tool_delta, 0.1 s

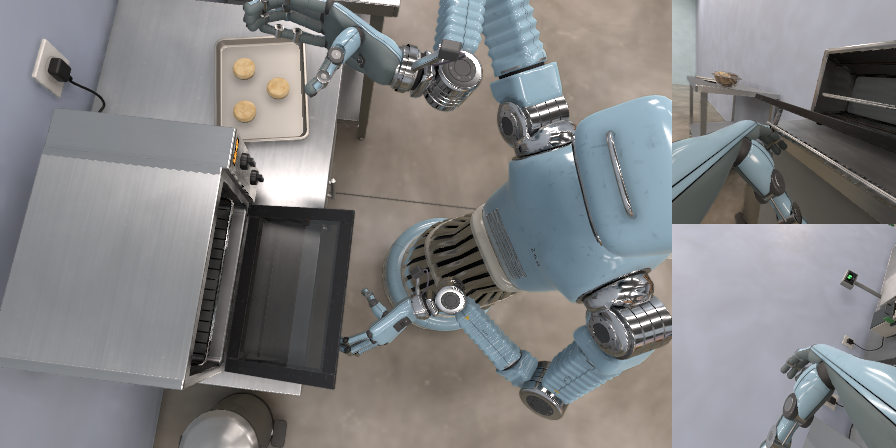R -69 542 349, -77 -17 -61, -61 -7 79, 108, tips 16 23 126, 25 155 127, 7 155 127, -11 156 122, -28 156 103. L 35 1121 7, -64 64 42, 60 7 80, 108, tips 16 -23 126, 24 -155 128, 6 -155 127, -11 -156 122, -28 -156 103. Camera 2092, 0 98 20, 100 0 0

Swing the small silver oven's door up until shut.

R499501500 L543491475500498501500i501499500
